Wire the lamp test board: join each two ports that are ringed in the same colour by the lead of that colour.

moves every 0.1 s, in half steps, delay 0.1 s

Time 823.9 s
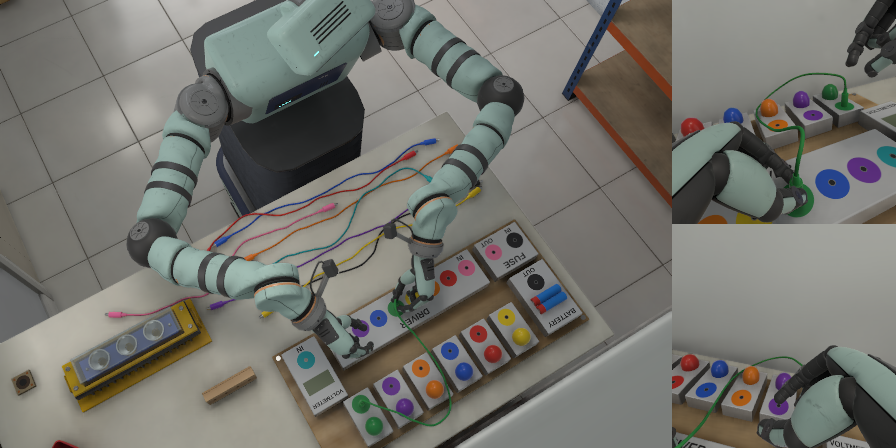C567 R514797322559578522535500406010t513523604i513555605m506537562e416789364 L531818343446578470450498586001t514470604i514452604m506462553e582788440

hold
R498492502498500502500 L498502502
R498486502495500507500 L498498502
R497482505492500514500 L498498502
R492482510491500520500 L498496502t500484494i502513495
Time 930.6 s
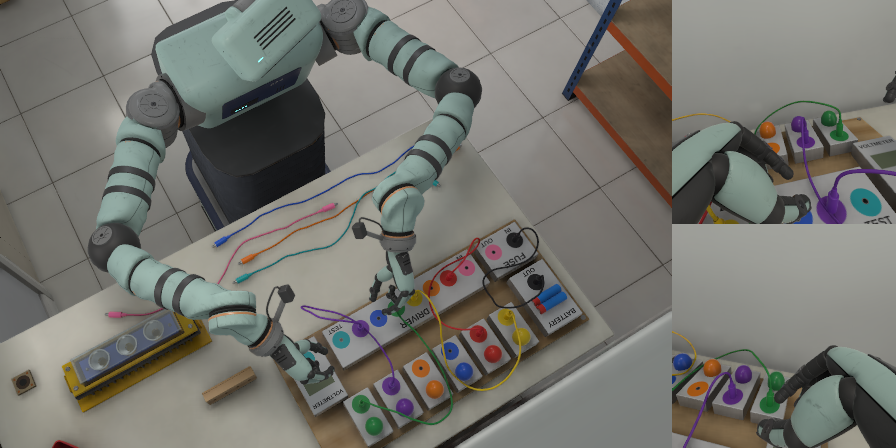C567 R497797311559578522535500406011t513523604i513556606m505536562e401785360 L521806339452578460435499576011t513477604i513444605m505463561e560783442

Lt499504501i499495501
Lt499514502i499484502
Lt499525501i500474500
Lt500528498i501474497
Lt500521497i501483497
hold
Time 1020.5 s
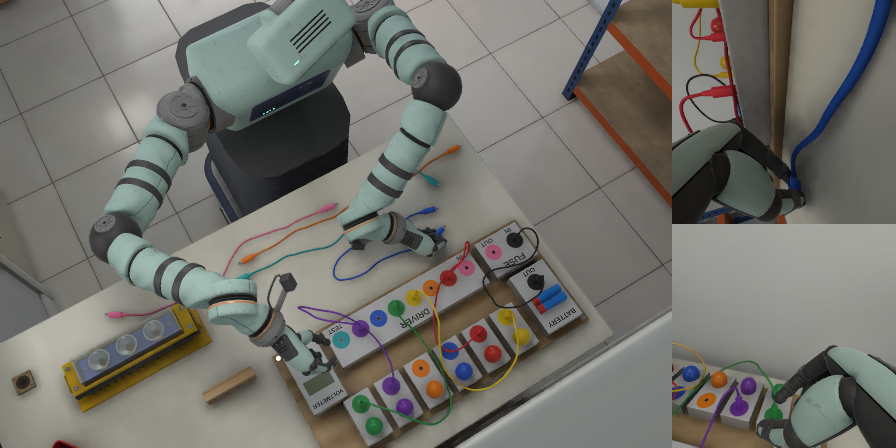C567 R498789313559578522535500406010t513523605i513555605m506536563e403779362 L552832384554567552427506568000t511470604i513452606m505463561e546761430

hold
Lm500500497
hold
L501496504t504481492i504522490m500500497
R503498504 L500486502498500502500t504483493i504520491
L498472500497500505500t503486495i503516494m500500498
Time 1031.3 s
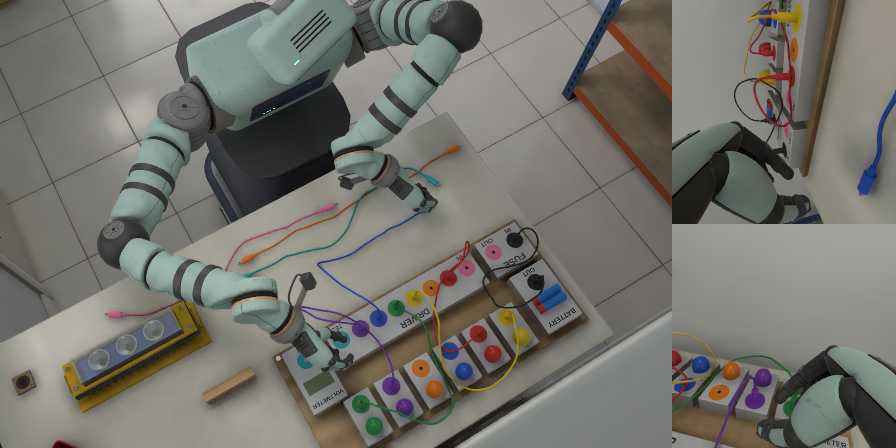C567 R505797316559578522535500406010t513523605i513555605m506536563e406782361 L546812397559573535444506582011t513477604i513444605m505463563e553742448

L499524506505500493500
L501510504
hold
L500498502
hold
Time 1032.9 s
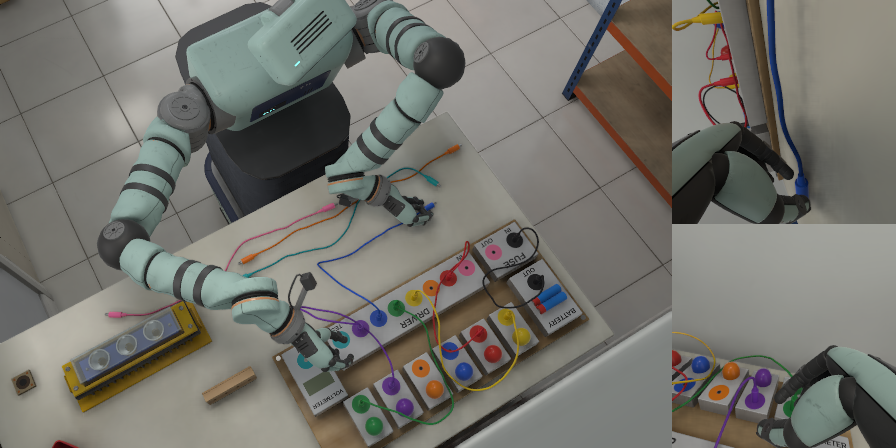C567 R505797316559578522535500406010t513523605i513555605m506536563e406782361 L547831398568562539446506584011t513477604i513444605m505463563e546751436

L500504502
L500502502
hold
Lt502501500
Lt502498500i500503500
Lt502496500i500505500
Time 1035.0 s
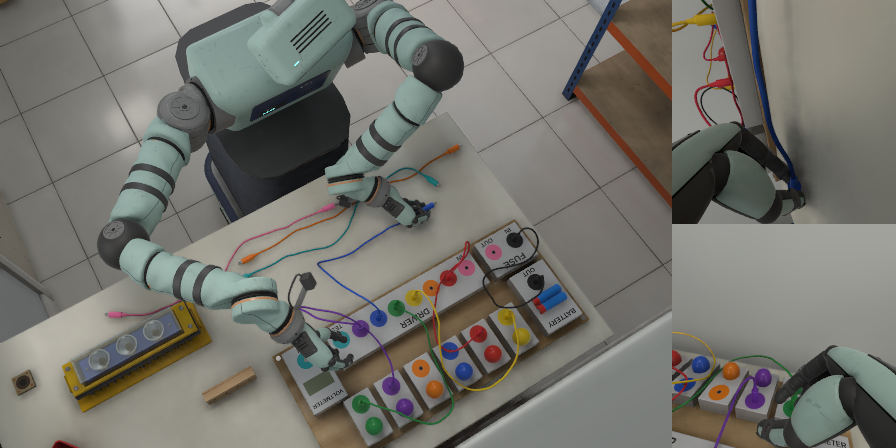C567 R505797316559578522535500406010t513523605i513555605m506536563e406782361 L547832398568562539446506584000t511471604i513453606m505463556e546752435

R504496501 L500474500498498502500t503484494i503518493m500500498
R508496499 L499452494495498505500t502489497i502512496m500500498
R512496498 L496434491493498507500t502493498i501508497m500499498
R514496497 L497426486490498510500t502494498m500500499e522478531
R513496496 L500422480488496510500t502492498i500507498e526482530
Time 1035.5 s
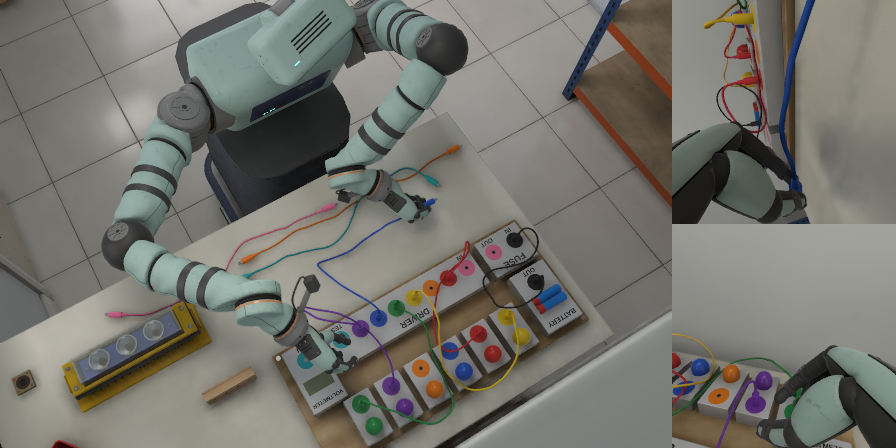C567 R507797315559578522535500406010t513523605i513555605m506536563e408782361 L546821396565566537445507583002t511472605i514453606m505462553e547747440

R513498494 L501420473486496513500t502492498m500500501
R513498496 L504420467484496515500i501507498
R511496496 L507424460481494520500m500500501
R512496498 L508428454478494522500t502492498i502509497
R513496496 L511436447476494523500t502490497i502510497
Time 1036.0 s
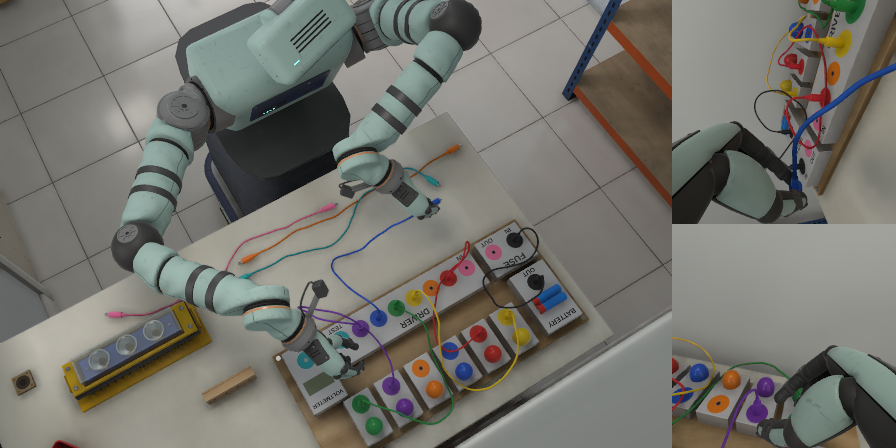C567 R510797313559578522535500406010t513523605i513555605m506536563e412782360 L546800386551581529439510579002t512472605i513452606m505462554e553742448

R513496496 L514446445476492523500t502489496i502511496m500500499
R511498496 L516458442474492523500t501487496i501512496
R511496496 L514468443474494523500t501487496i501513495
R511496496 L516476442474494523500t502486496i502514495
R512496498 L518484442474494523500m500500499
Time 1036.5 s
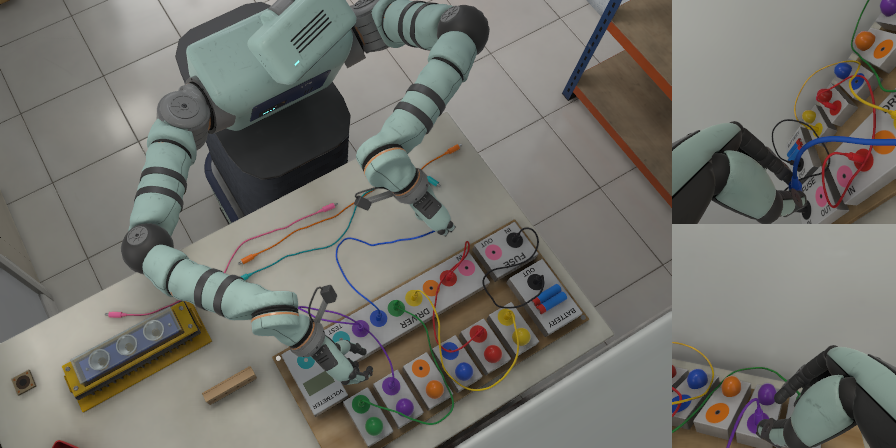C567 R514797311559578522535500406010t513523605i513555605m506536563e416783359 L549789369529595512431512572002t512472604i513453606m505462553e556745448

R511496496 L518490442474494523500t502487496
R513496496 L517494440474494523500
R513498496 L515498440474492525500
R511498496 L516502442474492525500
R511496496 L516508444474494523500
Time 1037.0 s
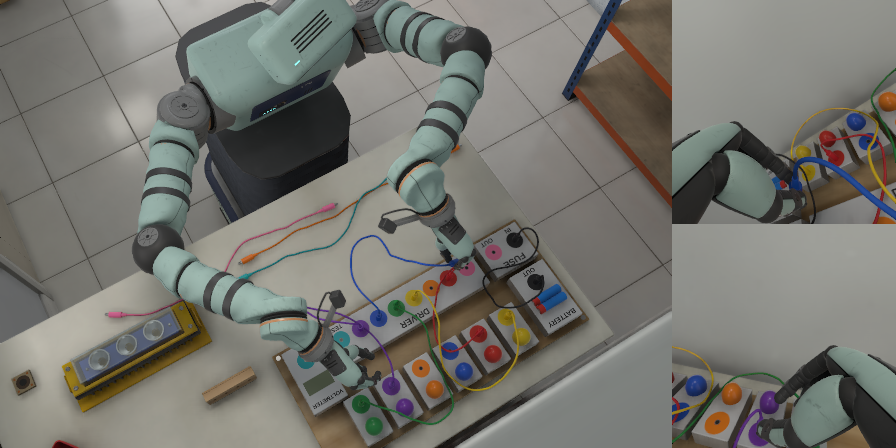C567 R517798309559578522535500406010t513523605i513555605m506536563e421783359 L553787351506599490423511563002t512472605i514453606m505462553e558752442

R511496496 L517512446474494523500
R512496498 L517518446474492523500
R512496498 L515526448474492523500
R511496496 L513534451474494525500
R511496496 L512542455474494525500
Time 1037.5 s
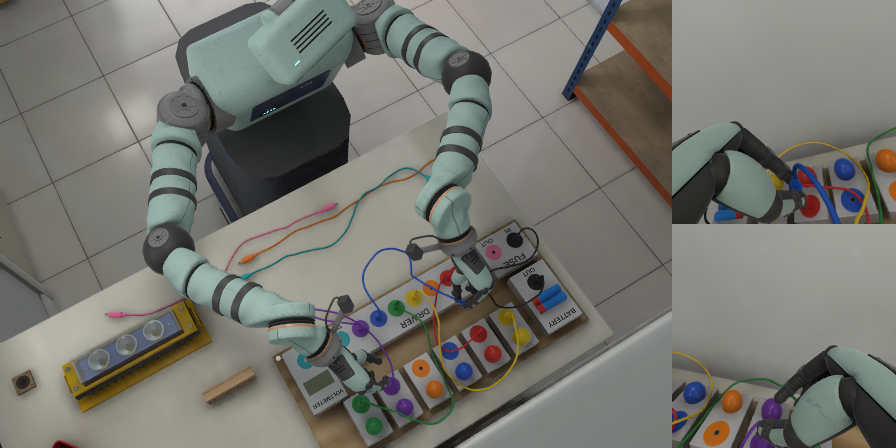C567 R521798307559578522535500406010t513523605i513555605m506536563e426783359 L558792334485593467417507555002t512472605i514453606m505462553e560762436

R511496496 L510554464476494523500
R512496498 L505562473477494520500
R512496498 L503562483481494516500
R509496496 L502556491486496511500t502491497i501510496
R508496499 L502540500493498507500t502494498i501507498m500500501
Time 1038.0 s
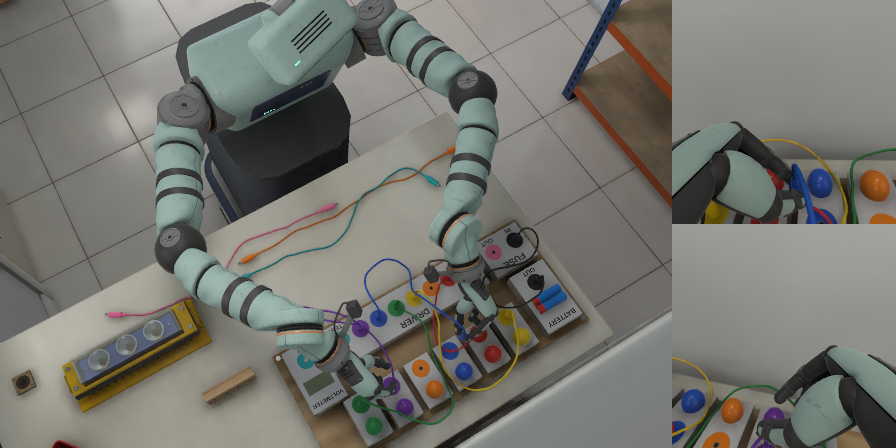C567 R524797305559578522535500406010t513523605i513555605m506536563e431784359 L560807325471581448413501550002t512472605i514453606m505462553e564773434

R506498501 L499524504497500505500t502493498i501506498
L499510504m500500502
R499496504
hold
hold
L490498502
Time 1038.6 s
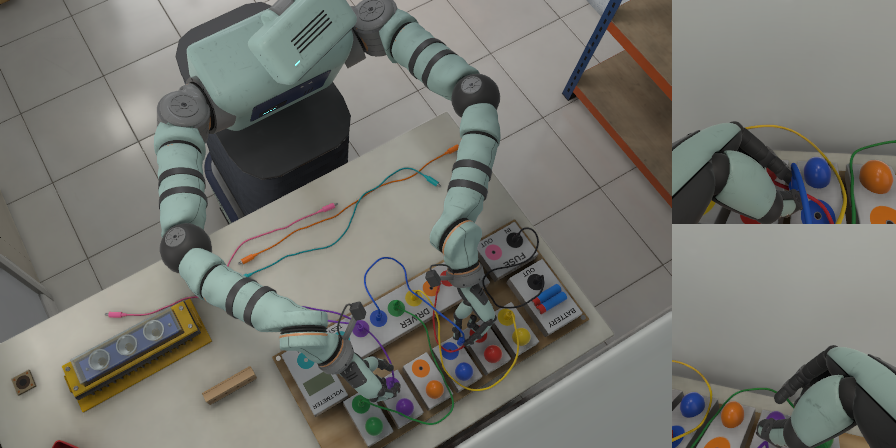C567 R525797304559578522535500406010t513523605i513555605m506536563e433784360 L560812325469578446413500550002t512472605i514452606m505462555e566777434

L484502499500500498500
L484506499
L486510501498500498500
L490510502
L496508503
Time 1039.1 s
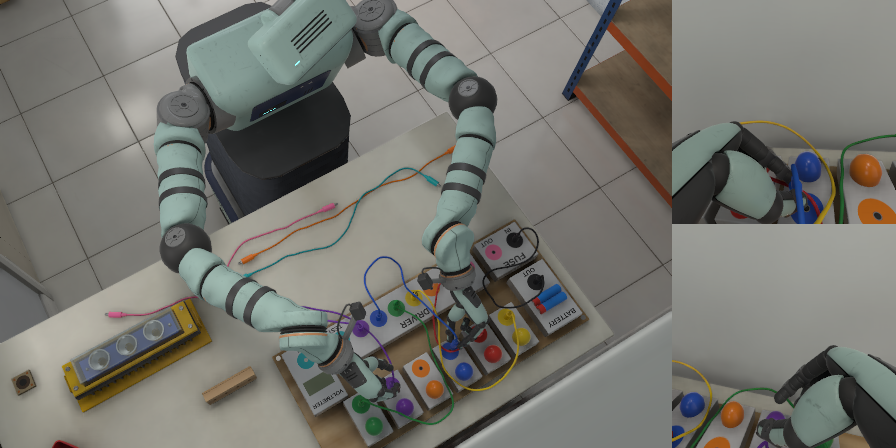C567 R525797304559578522535500406010t513523605i513555605m506536563e433784360 L556814324470579446413501550002t512472605i514452606m505462555e565778433

L500502498t501493498i501509497
L499498494
L498498490
L498498488
L497498486
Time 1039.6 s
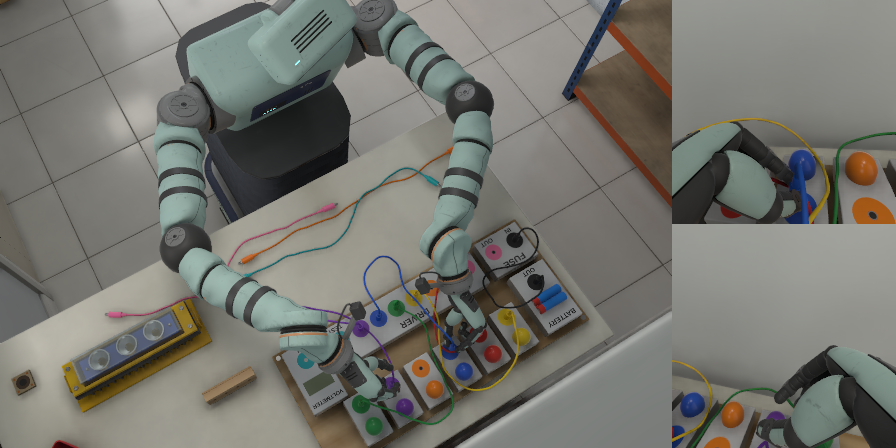C567 R525797304559578522535500406010t513523605i513555605m506536563e433784360 L556816322470578446413501550003t512473605i513453606m505462555e563779431

L497496486
L497496486
L498496490
L498494502
L499490514
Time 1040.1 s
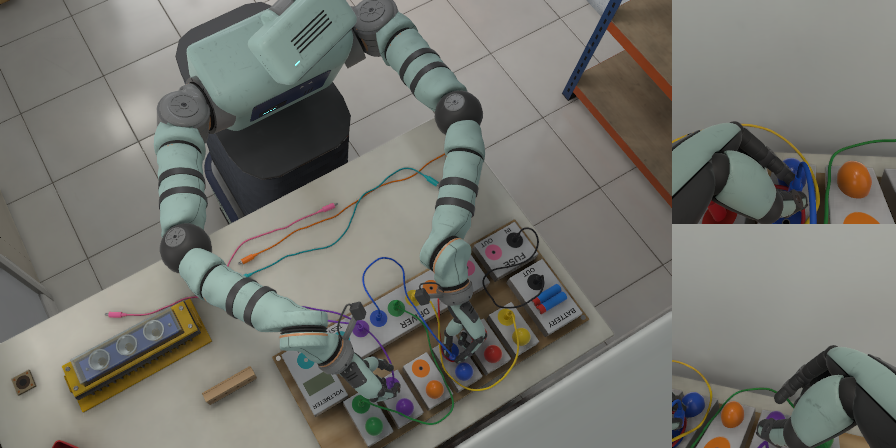C567 R525797304559578522535500406010t513523605i513555605m506536563e433784360 L556816317470579446413501550003t512473605i513453606m505462555e558782428

L500484522e510486508
L502482524
L502482520
L501484514
L500490510
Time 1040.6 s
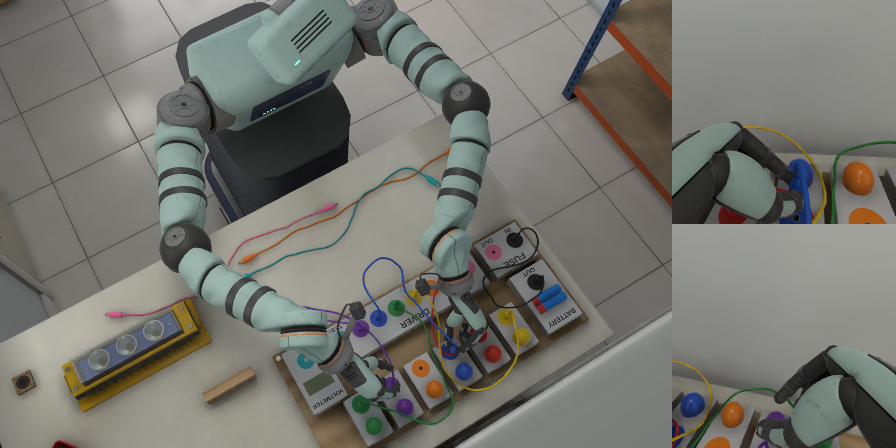C567 R525797304559578522535500406010t513523605i513555605m506536563e433784360 L556813321470578445413502550003t512473605i513453606m505462555e562777431

hold
hold
hold
L499500504492500501500
L499504506485500505500
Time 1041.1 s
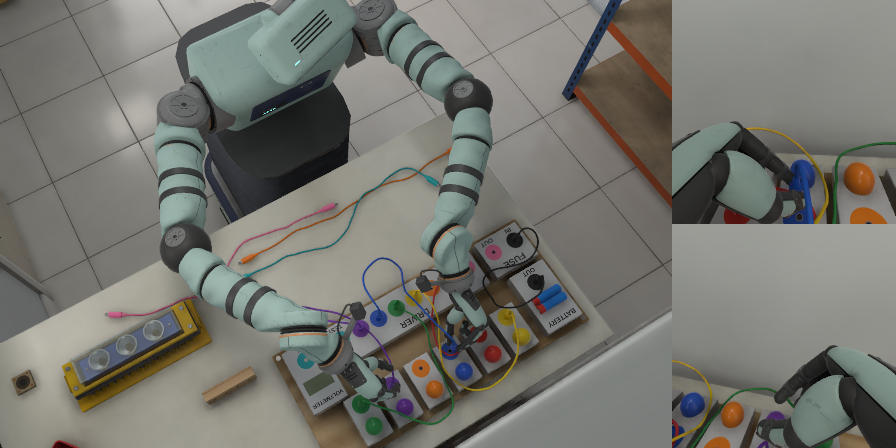C567 R525797304559578522535500406010t513523605i513555605m506536563e433784360 L556812322470578445413502550003t512473605i513453606m505462555e563777432

L499510506487500504500
L499512504492500503500
L499510504
L499506504
L499504504
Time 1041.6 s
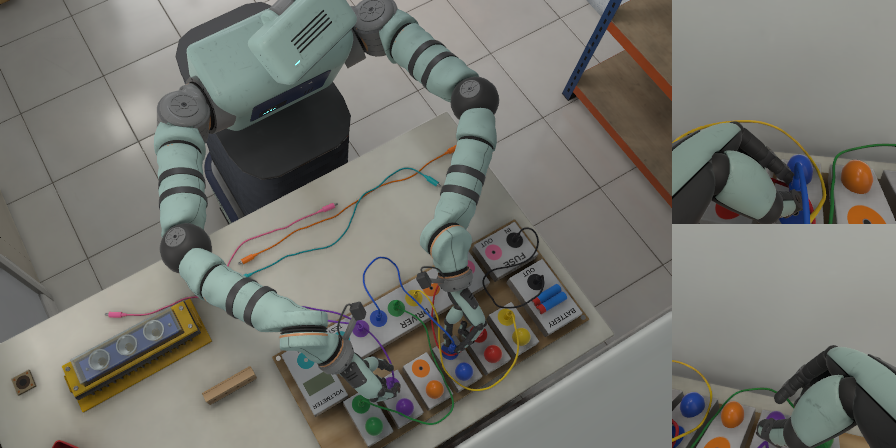C567 R525797304559578522535500406010t513523605i513555605m506536563e433784360 L556815322468572439413503549003t512473605i513453606m505462555e566778434

L499506504
L499506504
L499504504
L500504502t501492498i502509497
R500498502 Lt501490497i502510496
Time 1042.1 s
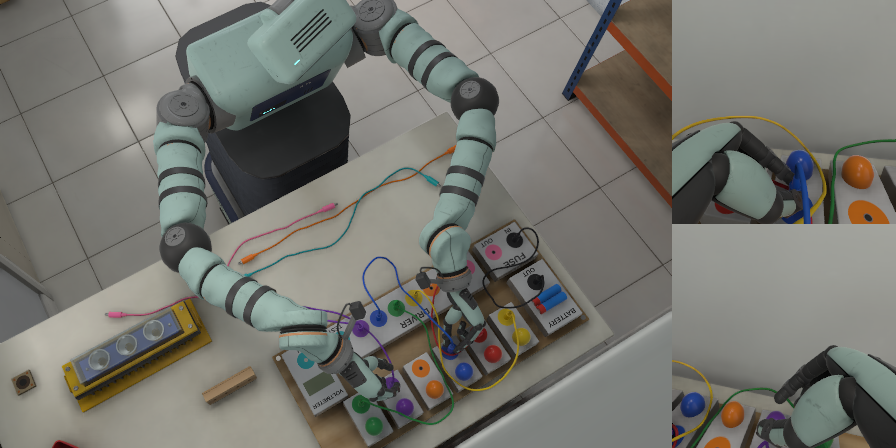C567 R525797304559578522535500406010t513523605i513555605m506536563e433784360 L556816322468572439413503549003t512473605i513453606m505462555e567779434

Lt501489497i502512496m500500499
Lt501488496i502512495
Lt501484495i502516494
L499506504t502478492i503522490
L501510504t502477491i504522489m500500499
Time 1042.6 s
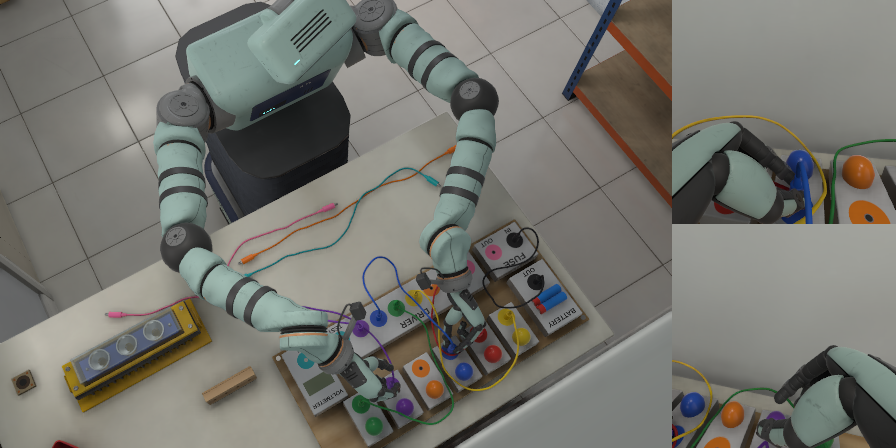C567 R525797304559578522535500406010t513523605i513555605m506536563e433784360 L556817322468572439413503549002t513473605i514454606m505462554e566780433

L500512502i504523489
L500514502
hold
hold
hold
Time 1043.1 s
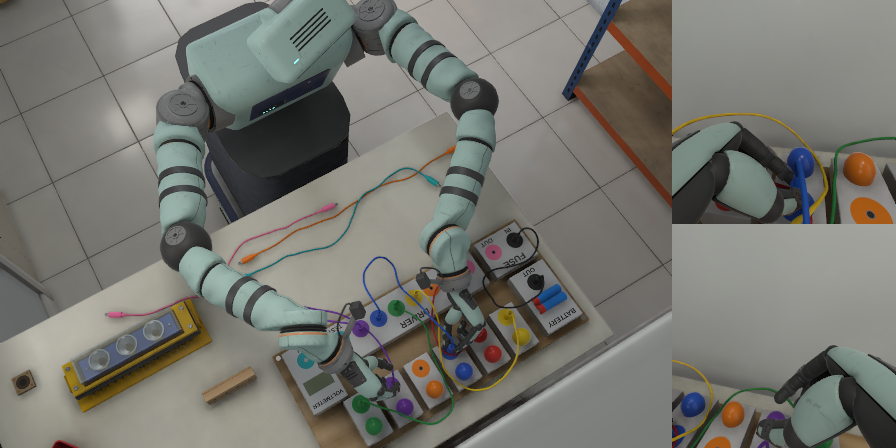C567 R525797304559578522535500406010t513523605i513555605m506536563e433784360 L556817322468572438413504549001t514472605i515454606m505462553e567780434

L500514500t501474489i504525487
L500516500i504526486
L500516500
L500518500t501474488
hold
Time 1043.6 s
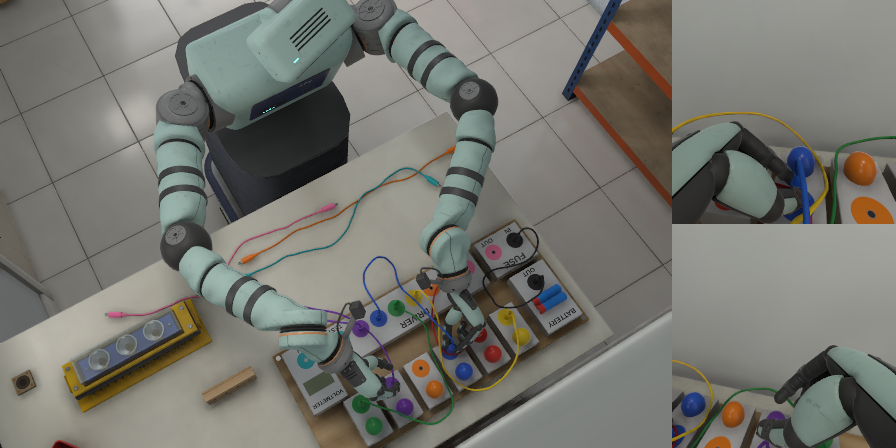C567 R525797304559578522535500406010t513523605i513555605m506536563e434784360 L556818322468572438413504549001t515472605i514454606m505462553e567781433

hold
hold
L500506500t499478491i504524488
L502498500t499479492i503522490
L500496500t498485495i502515493m500500502
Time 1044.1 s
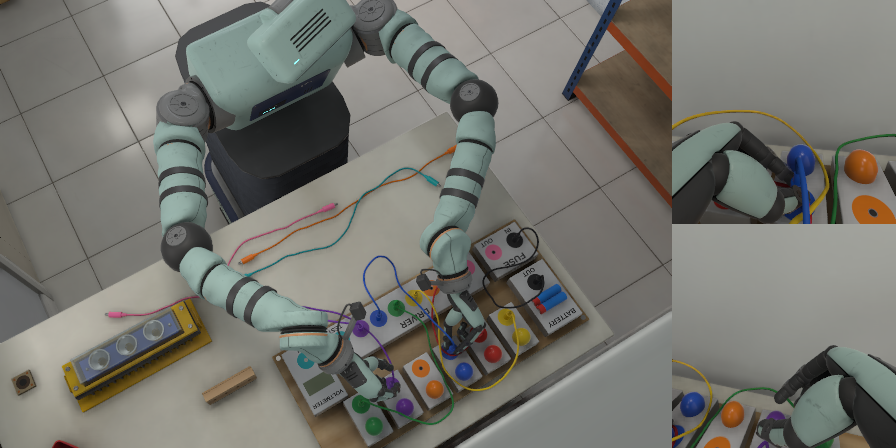C567 R525798304559578522535500406010t513523605i513555605m506536563e434784360 L556819322468572439413503549001t516472604i514454606m505462553e567781433

L500494502t498496498i500501498m500503504
Lt498504500i499492500m500501508
L501494504t498505500i499491500
L504492511t498504500i499491500m500499505
L508488519i500496500m500499504
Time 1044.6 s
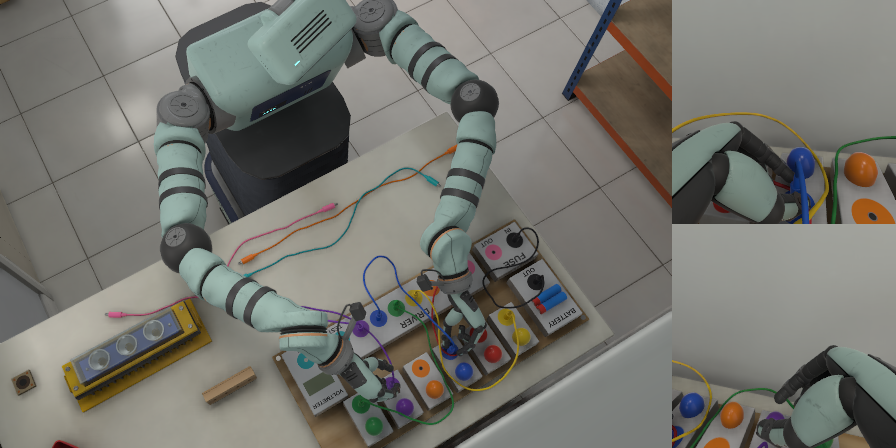C567 R525797304559578522535500406010t513523605i513555605m506536563e433784360 L556818322468572439413503549009t513476604i513447606m505464561e567780433

L511482528t500501500e515486516
L514476534
L515466536
L515460536t500499500
L509460527
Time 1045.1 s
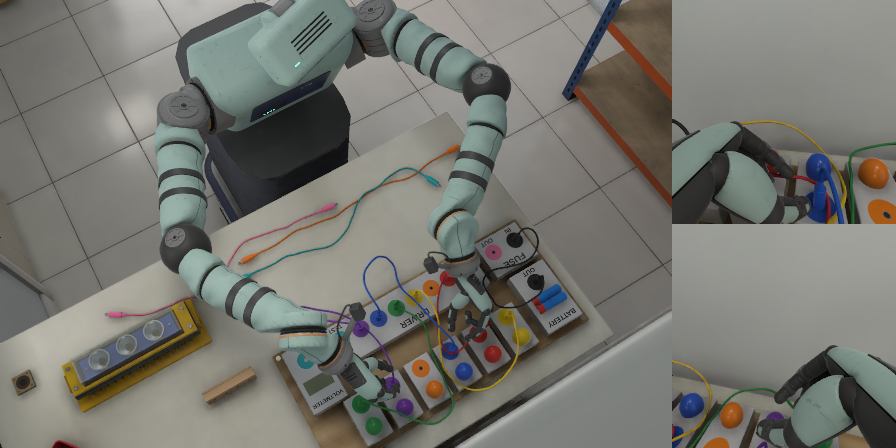C567 R525797304559578522535500406010t513523605i513555605m506536563e433784360 L559812329468572439413503549012t513478604i513444606m505463564e572776439

L501464516
L497478507m500500499
hold
hold
hold
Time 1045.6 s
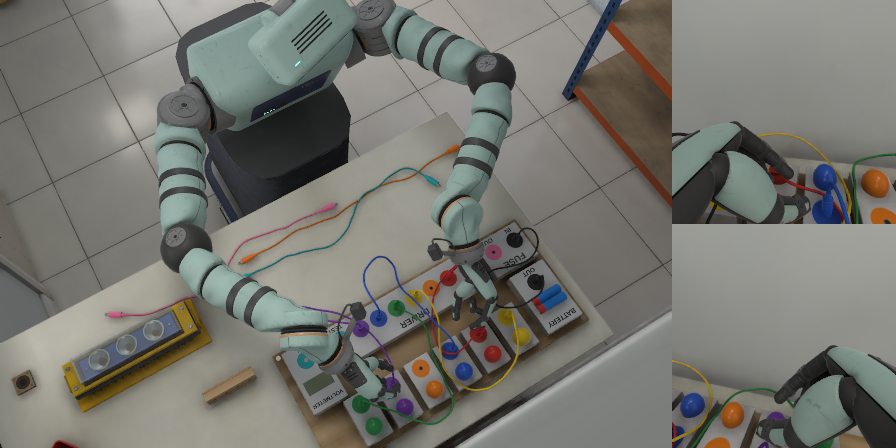C567 R525797304559578522535500406010t513523605i513555605m506536563e433784360 L560806332468572439413503549011t513477604i513444605m505463563e574772443

R497492505498500502500 L499488504501504496500
R495488507495500507500 L499476508502508489500
R488484510492500514500 L501470514503514481500m500500499
R482482515491500520500 L502468520504520475500
R479484518490498522500 L503468526503524473500
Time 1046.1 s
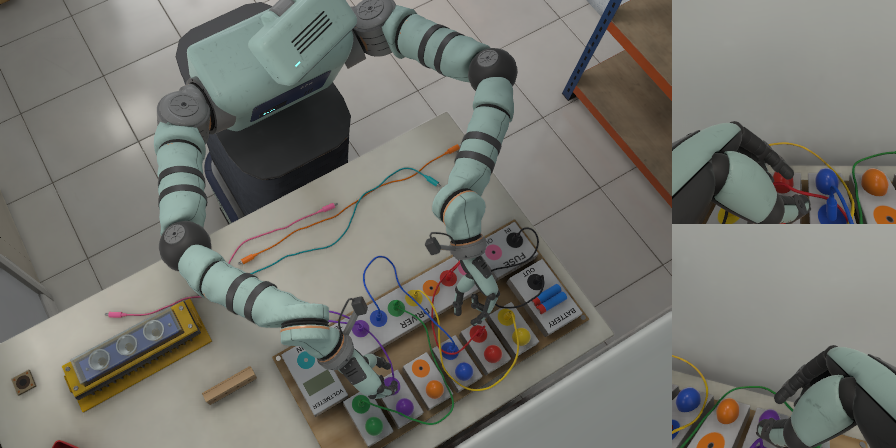C567 R523795305553583519535499406010t513523605i513555605m506536563e433782360 L560802333471577443418511557011t513477604i513444605m505463563e574770444

R475486519488498523500 L501474530505524473500
R471488520490498522500 L502478532505522473500e510488523
R471490520490498522500 L502480532505522473500e510488523
R471490520489500520500 L502484534505524473500e512492522
R469492522490500522500 L502488534506524475500
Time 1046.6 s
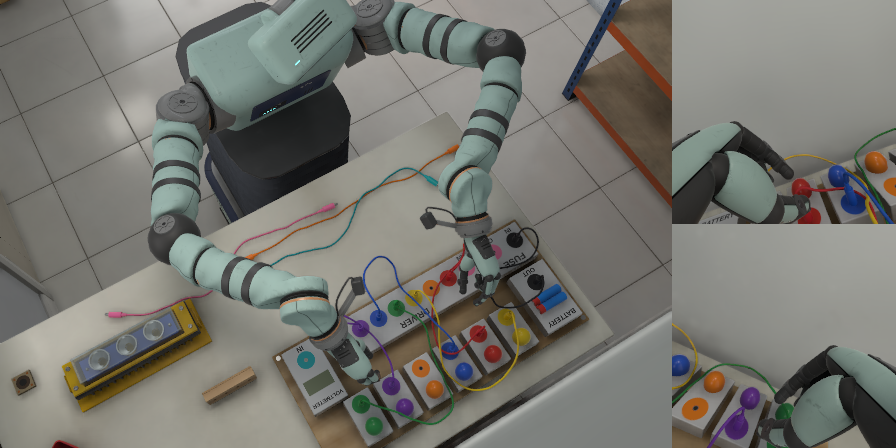C567 R516793309534594510537497407010t513523605i513555605m506536563e430776361 L561796342481586452438528574011t513477604i513444605m505463562e578766451

R469492520490498522500 L502486534506524475500
R469492522490498522500 L501488536505524473500
R467492522490498522500e489480506 L501490536505522473500
R467494522490498522500 L503490538505522473500
R467494520490498522500 L503490538505522473500
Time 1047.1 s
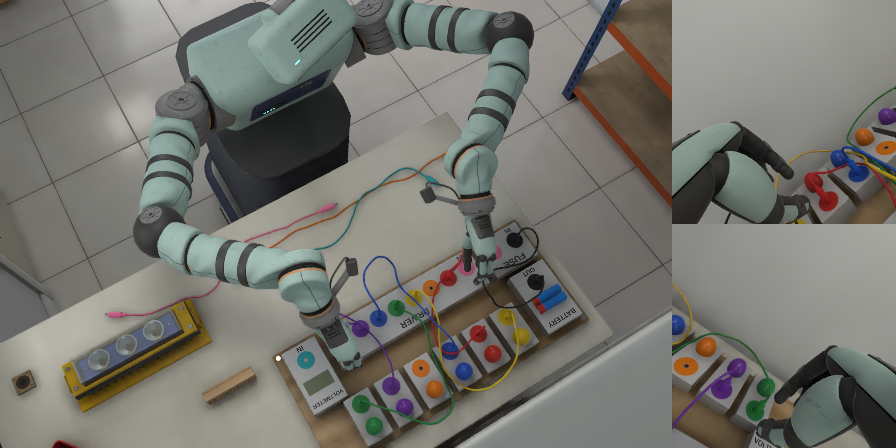C567 R507792314514599500539495408010t513523605i513555605m506536563e424770362 L563794351495591459465537586011t513477604i513444605m505463562e582763460

R467494522490498522500 L503492538505524473500
R467496522490500522500 L503492536505524473500
R467494522490500522500 L501492538505522473500
R467496522490498522500 L501492540507522472500
R466496523489498520500 L501494538507524472500
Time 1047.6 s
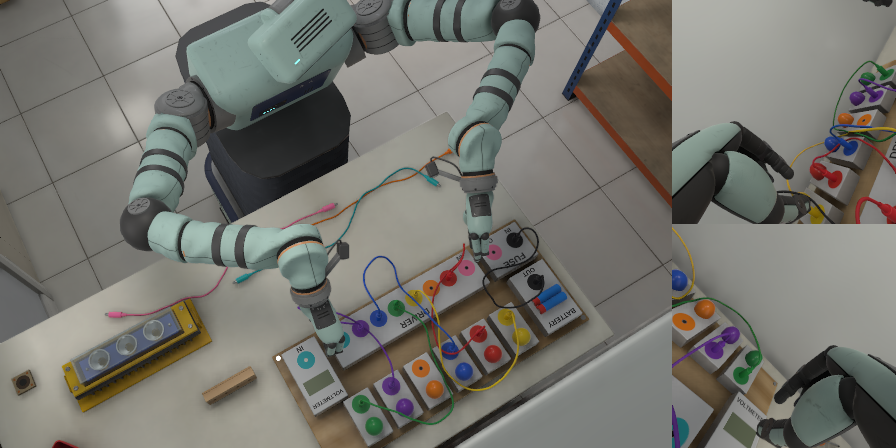C567 R497791319493599490541494409010t513523605i513555605m506536563e420766364 L564792362511592462495538592011t513477604i513444605m505463562e585762468

R466496523490498522500 L501496538505524473500
R465496521490500522500 L501496538506522475500
R466496523490500522500 L501496540506522475500
R466498523490498522500 L501496540505524473500
R466496523490498522500 L503496540505524473500
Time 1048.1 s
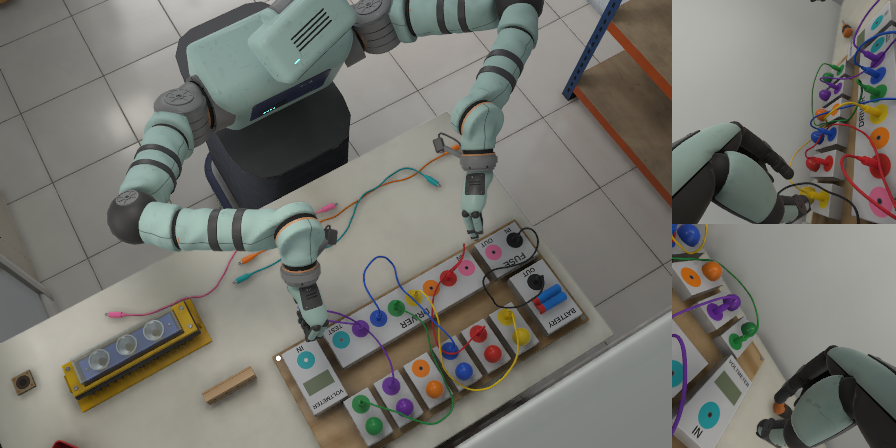C567 R487791324473594479544493410010t513523605i513555605m506536563e415763366 L566792372527589463525531592011t513477604i513444605m505463562e588762477

R466498523490500522500 L501496540507522472500
R466498523490500522500 L501496540507522472500
R466498523490498522500 L503496540505522473500
R466498523490498522500 L503498540505522473500
R465498521489500520500 L501498538506522475500
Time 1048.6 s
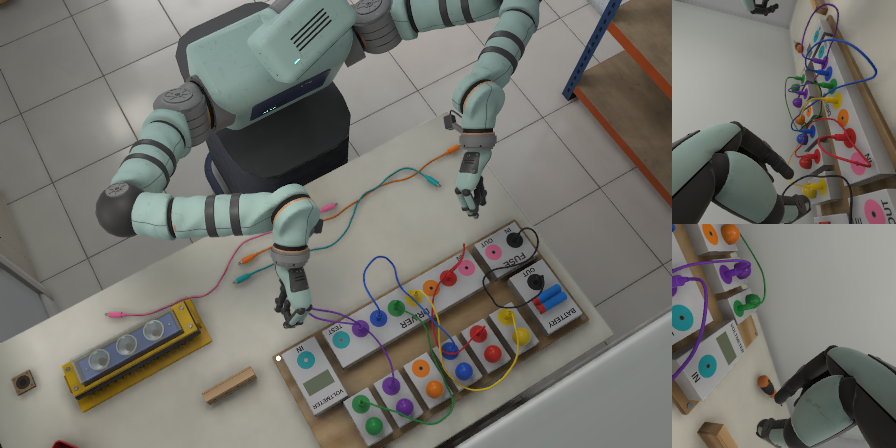C567 R477791330455584469547493412010t513523605i513555605m506536563e411760368 L567791383541581459551516584011t513477604i513444605m505463562e590763487

R472498515493500516500 L500498531505518481500
R482498511496500511500 L500498520504510487500
L500498510501504494500
R496498503
hold
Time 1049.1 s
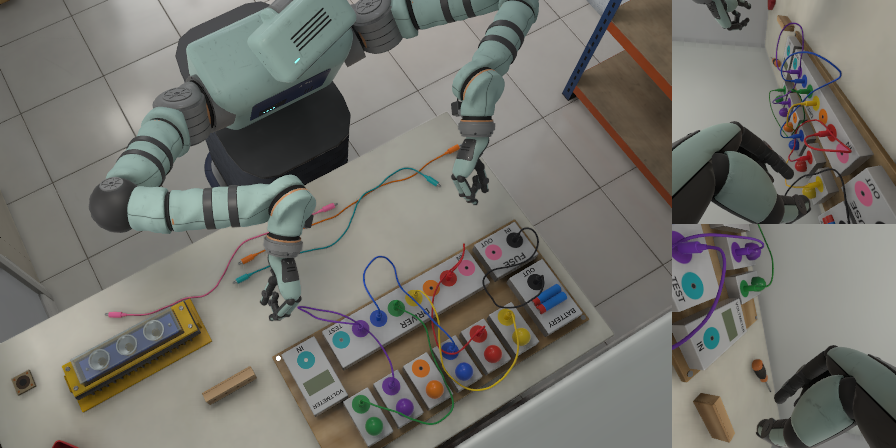C567 R472791333446577465548493412010t513523605i513555605m506536563e409759369 L568791389547576456562506578011t513477604i513444605m505463562e591764492

R498496502
L498496502
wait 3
R496498501
hold
hold
R498496502
B496500500
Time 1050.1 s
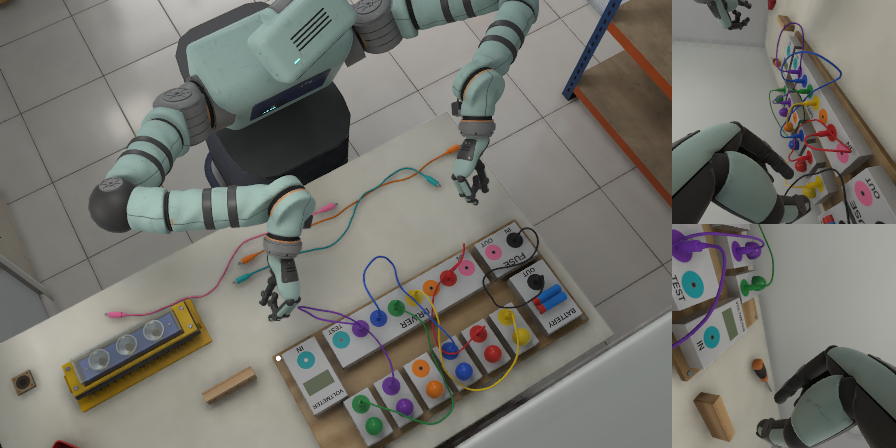C567 R471791333446577465548494412010t513523605i513555605m506536563e409759369 L568791389547577456562506578011t513477604i513444605m505463562e591764492

B485500500
B469499500
B456499500
B449499500
B449499500
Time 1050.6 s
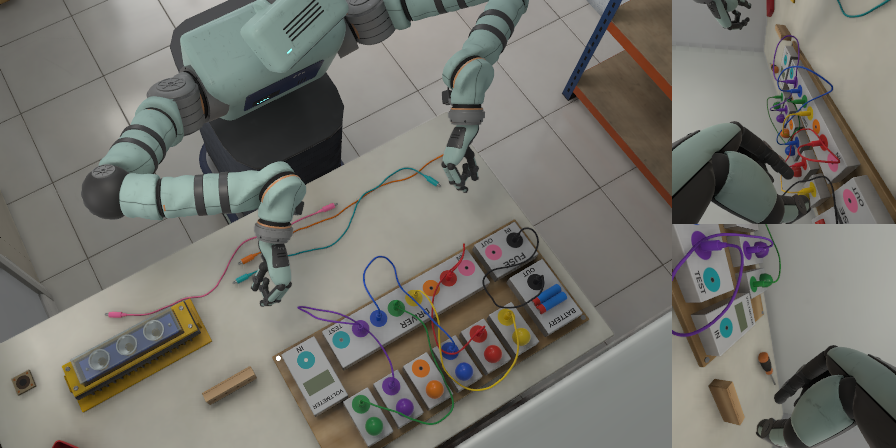C567 R467792339446577465548494412010t513523605i513555605m506536563e402758380 L564792395547577457562506578011t513477604i513444605m505463562e584764504

B455499501
B466500501
B481500500
hold
hold
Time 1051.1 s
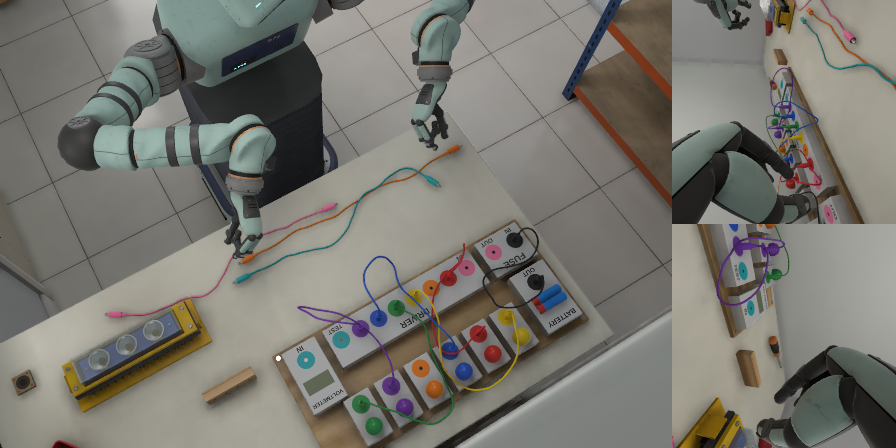C567 R454791362446577465548493412010t513523605i513555605m506536563e392759397 L550791418547576456562507578011t513477604i513444605m505463562e573764521

hold
hold
hold
hold
hold
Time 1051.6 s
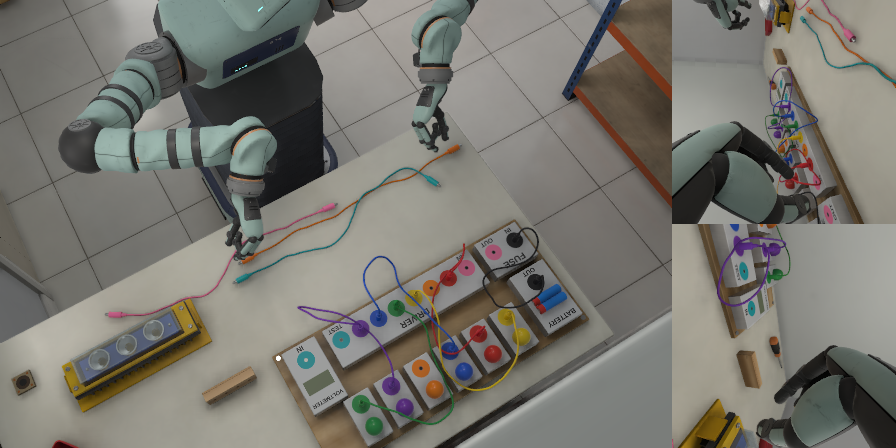C567 R454791361446577465548493412010t513523605i513555605m506536563e391758398 L551791417547576456562506578011t513477604i513444605m505463562e573764521

hold
hold
hold
R499506504498500502500 L496506503498500498500
R498520502497500505500 L496520503497500496500
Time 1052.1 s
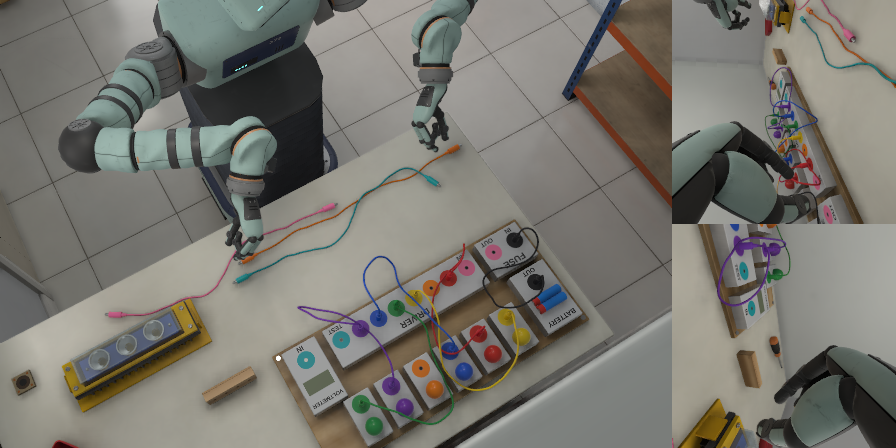C567 R454791361446577465548494412010t513523605i513555605m506536563e391758398 L551791417547577456562506578011t513477604i513444605m505463562e573764521

R502540500495500507500 L498540502495498493500
R504556501494500511500 L498554502492498489500
R503564504494500513500 L498562502492498487500
R503566504492500514500 L496566503492498487500
R502564502492500514500 L494566503490500488500
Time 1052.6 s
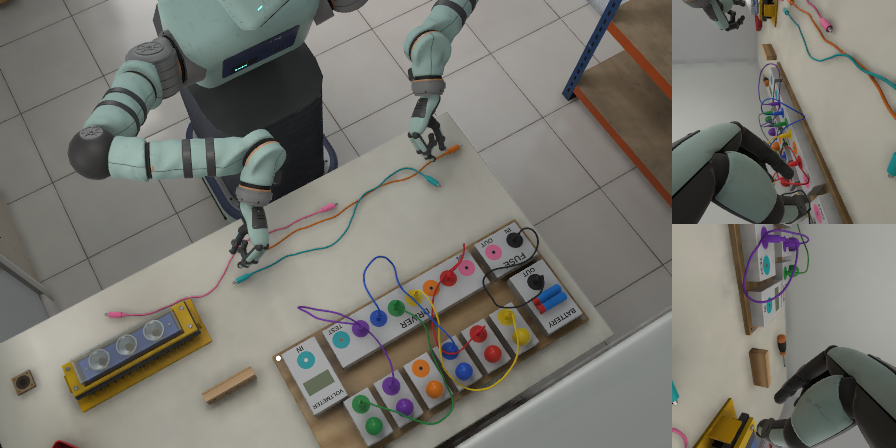C567 R455802361441571462548494413010t513523605i513555605m506536563e395762395 L551802417553571453562506579011t513477604i513444605m505463562e575769521

R502560502494500511500 L496560503490500490500
R500544502496498509500 L496544503494498491500
R498526502 L496524503497498494500
R498510502498500502500 L496508503
hold
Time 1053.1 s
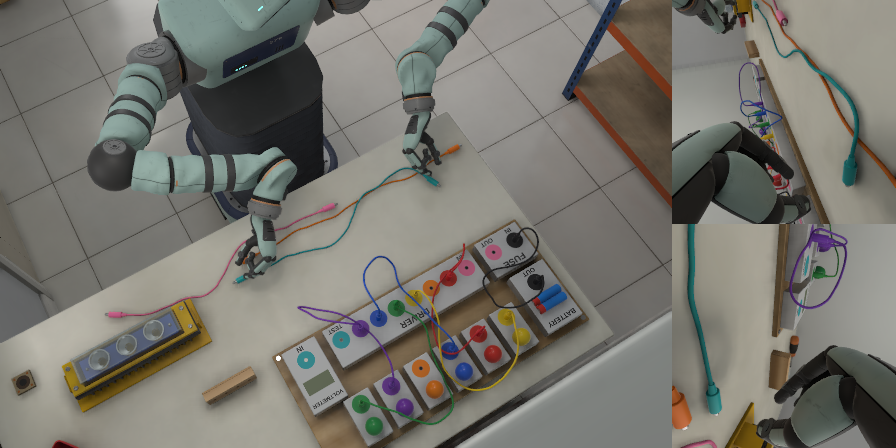C567 R455818361434562458549494413010t513523605i513555605m506536563e402767392 L550818417560562449561506579011t513477604i513444605m505463562e577775519

R498496502
hold
R498498502 L500498500
R496506503 L498506500
R496518501 L496516503
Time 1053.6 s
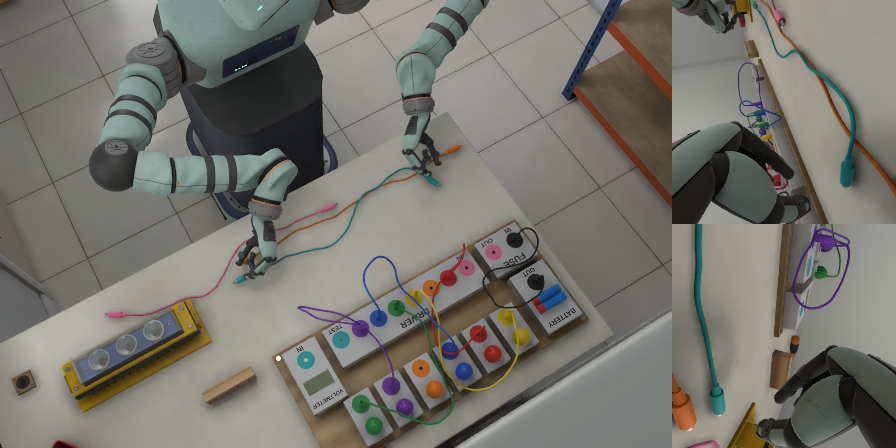C567 R455818361433561458549494413010t513523605i513555605m506536563e402767392 L550819417560562449561506579011t513477604i513444605m505463562e577776518

R496530501 L497528505
R496536501 L499538504e501514486
R496536503 L498536502
R496530503 L496528503
R498522502 L498522502
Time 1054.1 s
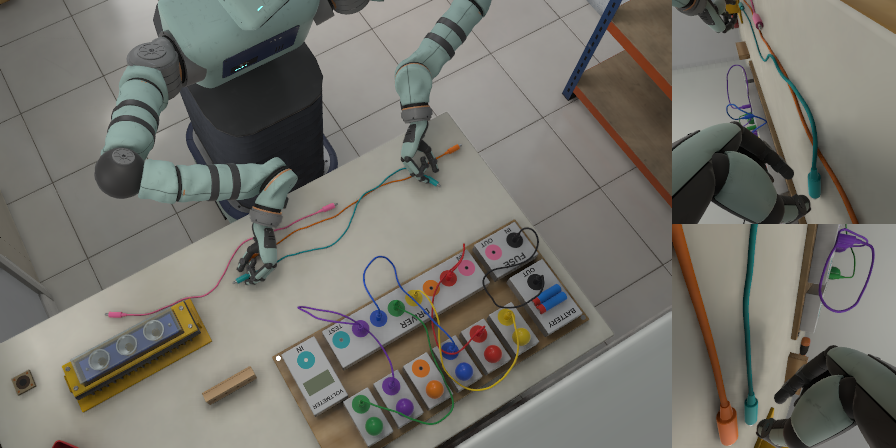C567 R454828361433561458549494413010t513523605i513555605m506536563e404771391 L550828418560562449561506579011t513477604i513444605m505463562e578779517

R498516502 L498516502
R498510502 L498510500
R498504502 L498504500
L498500502
R498500500
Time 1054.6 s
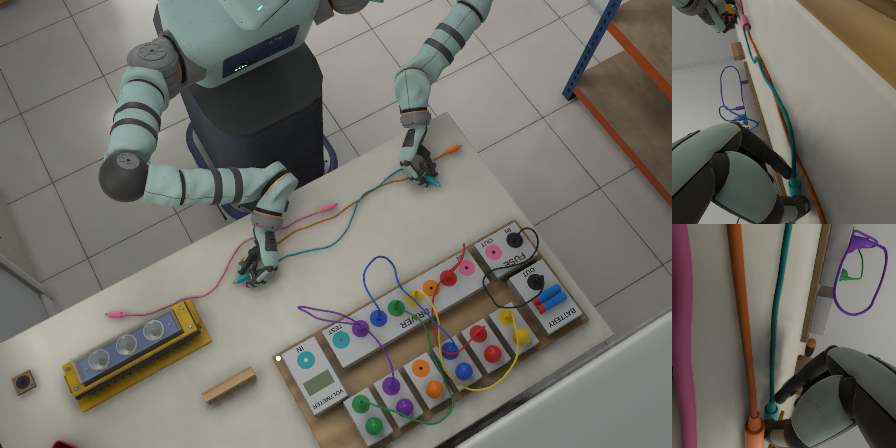C567 R455832361433561458549494413010t512523605i513555605m506536563e405773390 L550832418560562449561506579010t512476604i513444605m505463562e578781516

L498498500
Rt501504500i500499500 Lt502498500i500503500
Rt501506500i500497500 Lt501496500i500505500
Rt501506500i500496500 Li500506500
Rt501506500 Lt501495500i500506500
Rt501506500i500496501 Lt502496500i501506500
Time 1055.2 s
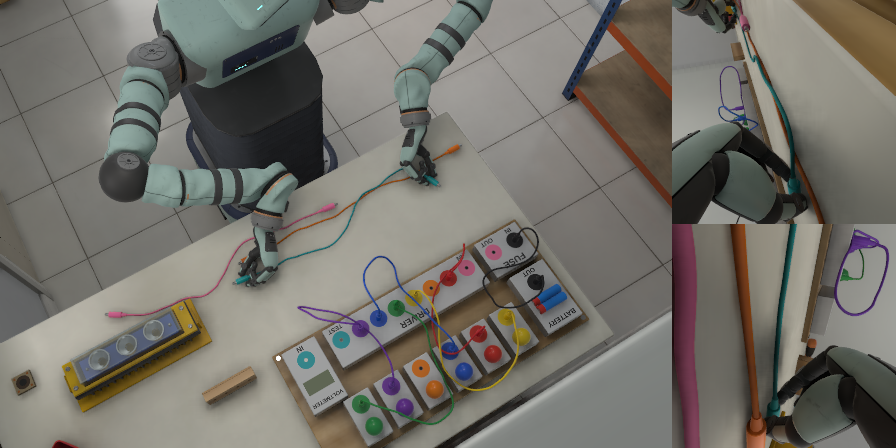C567 R454832361433561458549494413004t511527605i513552605m506536563e405774390 L550832418560562449561506579005t511474604i513449606m505463562e579782515

Rt502506500 Lt502495500i501506500
Rt502505499i501497499 Lt502493498i501508497
Rt503511495i502489495m500500498 Lt503485495i503515493m500500497
Rt502513495i502488495m500500497 Lt503484494i503515493
Rt502510497i501491497 Lt502487495i502512495
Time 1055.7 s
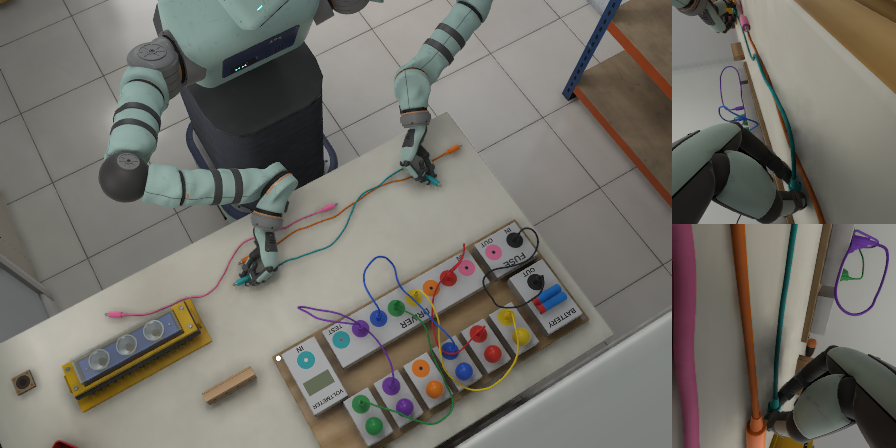C567 R454832361433561458549494413000t511531604i513550605m506537562e405774390 L550832418560562449561506579001t512472604i514453606m505463561e578782515

Rt502510497m500500497 Lt502486495i501514494m500500497
Lt503484494i502516493
Rm500500497 Lt503486495i503514494m500500497
R498494502500502498500 L498496502500498500500t502491497i501509496
R500488502502502498500t502508498i501493498m500500497 L496490501501496504500t502491497i499510496m500500498
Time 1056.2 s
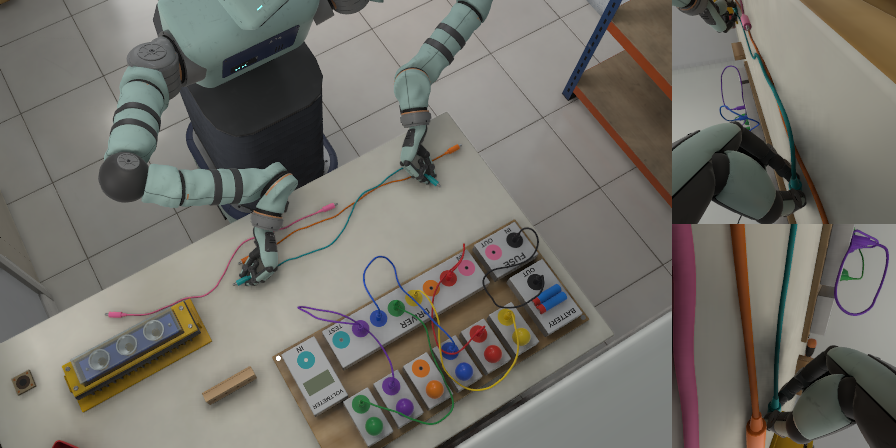C567 R454832361433561458549494413000t511531605i513550605m506537558e405774390 L550831418560561449561506579001t512471604i516453606m505463557e578781516

R503476504503500495500t501507498i501494498 L493472497501494508500t502490497i500511496m500500498
R503458506504500489500m500500498 L489448496501488516500t502494498i501506498m500500498
R504446509507502484500t501506498m500501498 L485430495500482524500i501505498
R506438511509502482500i501495498m500501499 L484426493499480527500
R508436511511502480500 L484430493499478529500t501494499
